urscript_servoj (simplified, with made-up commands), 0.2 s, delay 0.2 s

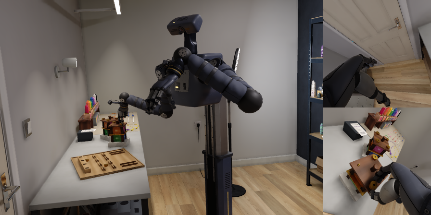R joints -20 26 60 104 1 -91 52, 168 -706 185, -1 -1 -100, -24 -97 1, 29, tips 15 25 124, 24 69 126, 6 69 125, -10 40 62, -22 39 56. L joints 40 63 -13 129 64 -100 40, 456 320 436, 0 0 -100, -100 0 0, 96, tips 15 12 123, 21 -106 124, 4 -106 125, -13 -107 122, -28 -104 102. Torso joints 910. Base. Camera 1070 1307 625, -52 -84 -16, -84 54 -6
right: servoj([-0.3468, 0.4510, 1.0496, 1.8146, 0.0159, -1.5888, 0.9096])
right: rq_move(177)
right: set_thumb([0.015, 0.025, 0.124])
right: set_index([0.024, 0.069, 0.126])
right: set_middle([0.006, 0.069, 0.125])
right: set_ring([-0.010, 0.040, 0.062])
right: set_little([-0.022, 0.039, 0.056])
left: servoj([0.7048, 1.1080, -0.2224, 2.2453, 1.1140, -1.7456, 0.7011])
left: rq_move(0)
left: set_thumb([0.015, 0.012, 0.123])
left: set_index([0.021, -0.106, 0.124])
left: set_middle([0.004, -0.106, 0.125])
left: set_ring([-0.013, -0.107, 0.122])
left: set_little([-0.028, -0.104, 0.102])
set_torso([0.910])
set_base([0.000, 0.000, 0.0000])

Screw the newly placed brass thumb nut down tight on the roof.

right: servoj([-0.6667, 0.4757, 1.1851, 1.7614, 0.7350, -1.1478, 0.1335])
right: set_thumb([0.016, 0.025, 0.125])
right: set_middle([0.007, 0.069, 0.125])
right: set_ring([-0.009, 0.040, 0.064])
right: set_little([-0.022, 0.039, 0.058])
left: servoj([0.7061, 1.1075, -0.2232, 2.2458, 1.1135, -1.7465, 0.7017])
set_base([0.000, 0.000, 0.0003])
